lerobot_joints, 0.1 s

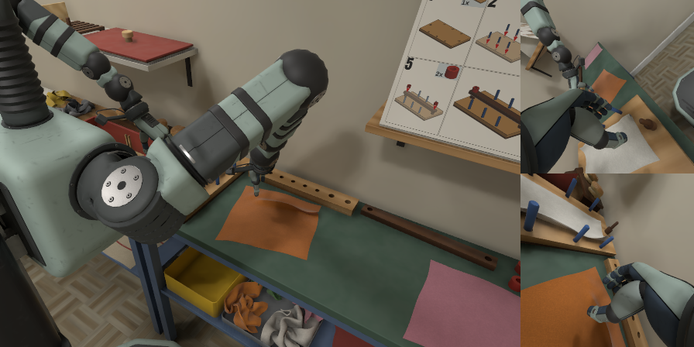R joints 121 22 24 110 3 12 -51, 509 -110 80, 1 0 -100, 78 62 1, 44, tips 13 10 104, 18 67 105, 3 67 105, -11 69 102. L joints 144 37 20 131 4 -14 -87, 370 121 167, -1 0 -100, -17 98 0, 45, tips 13 -11 105, 18 -68 105, 3 -68 105, -10 -69 102. Torso joints 722. Base. Camera -155 -554 694, 68 44 -58, 55 -83 2
{"right_j1.pos": 121.1, "right_j2.pos": 21.8, "right_j3.pos": 23.9, "right_j4.pos": 109.7, "right_j5.pos": 3.2, "right_j6.pos": 11.8, "right_j7.pos": -51.4, "right_grip.pos": 55, "right_thumb_x.pos": 12.7, "right_thumb_y.pos": 10.5, "right_thumb_z.pos": 104.4, "right_index_x.pos": 17.7, "right_index_y.pos": 67.2, "right_index_z.pos": 105.1, "right_middle_x.pos": 3.3, "right_middle_y.pos": 67.4, "right_middle_z.pos": 105.0, "right_ring_x.pos": -10.6, "right_ring_y.pos": 69.1, "right_ring_z.pos": 101.9, "left_j1.pos": 143.8, "left_j2.pos": 37.4, "left_j3.pos": 19.7, "left_j4.pos": 131.4, "left_j5.pos": 4.4, "left_j6.pos": -14.4, "left_j7.pos": -87.1, "left_grip.pos": 55, "left_thumb_x.pos": 12.5, "left_thumb_y.pos": -10.8, "left_thumb_z.pos": 104.7, "left_index_x.pos": 17.7, "left_index_y.pos": -67.7, "left_index_z.pos": 105.2, "left_middle_x.pos": 3.3, "left_middle_y.pos": -68.2, "left_middle_z.pos": 105.2, "left_ring_x.pos": -10.5, "left_ring_y.pos": -69.1, "left_ring_z.pos": 102.0, "t1.pos": 721.7, "forward.pos": 0.0, "left.pos": 0.0, "turn_left.pos": 0.0}

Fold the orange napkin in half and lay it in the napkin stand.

{"right_j1.pos": 120.4, "right_j2.pos": 24.3, "right_j3.pos": 22.8, "right_j4.pos": 105.2, "right_j5.pos": -0.7, "right_j6.pos": 2.7, "right_j7.pos": -61.6, "right_grip.pos": 56, "right_thumb_x.pos": 12.7, "right_thumb_y.pos": 9.9, "right_thumb_z.pos": 104.4, "right_index_x.pos": 17.7, "right_index_y.pos": 67.2, "right_index_z.pos": 105.0, "right_middle_x.pos": 3.3, "right_middle_y.pos": 67.8, "right_middle_z.pos": 104.9, "right_ring_x.pos": -10.7, "right_ring_y.pos": 68.9, "right_ring_z.pos": 101.9, "left_j1.pos": 139.9, "left_j2.pos": 33.4, "left_j3.pos": 23.5, "left_j4.pos": 130.9, "left_j5.pos": 3.1, "left_j6.pos": -10.7, "left_j7.pos": -83.8, "left_grip.pos": 56, "left_thumb_x.pos": 12.6, "left_thumb_y.pos": -9.9, "left_thumb_z.pos": 104.3, "left_index_x.pos": 17.7, "left_index_y.pos": -67.9, "left_index_z.pos": 105.2, "left_middle_x.pos": 3.3, "left_middle_y.pos": -68.4, "left_middle_z.pos": 105.0, "left_ring_x.pos": -10.5, "left_ring_y.pos": -69.1, "left_ring_z.pos": 101.9, "t1.pos": 722.3, "forward.pos": 0.0, "left.pos": 0.1, "turn_left.pos": 0.0}
